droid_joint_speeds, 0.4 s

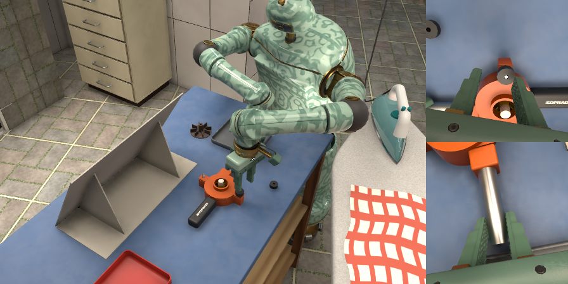R joints 124 -11 -95 85 -139 91 -125, 564 176 840, 53 19 -83, 33 -94 0, 24. L joints 139 39 -112 71 -107 113 -93, 659 306 899, 0 0 -100, 99 11 1, 39. Torso joints 103. Base. Camera 1200 868 1722, -46 -60 -66, -79 61 0

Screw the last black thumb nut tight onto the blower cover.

[0.00, 0.00, 0.00, 0.00, 0.00, 0.00, 0.00, 1.00, 0.05, 0.29, 0.14, 0.48, -0.18, 0.14, 2.03, 0.61, 0.000, 0.000, 0.000, 0.000]
